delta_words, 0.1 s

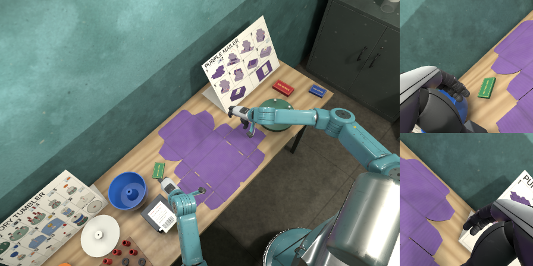R 46 1148 638, -10 99 10, -69 -14 71, 70, tips 15 5 124, 21 89 125, 4 91 125. L -239 1116 312, -9 99 10, 69 13 -71, 70, tips 15 -6 125, 21 -89 126, 4 -91 125. Base. Camera 2067, -10 89 45, 99 11 0

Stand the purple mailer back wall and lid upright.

R left 19 down 23 away 26 tipaway 1 tipleft 2 close 9t500504500i500495500m500495500 L left 11 down 27 away 40 tipaway 1 tipleft 1 close 7t500493500i500506500m500504500 B500500500
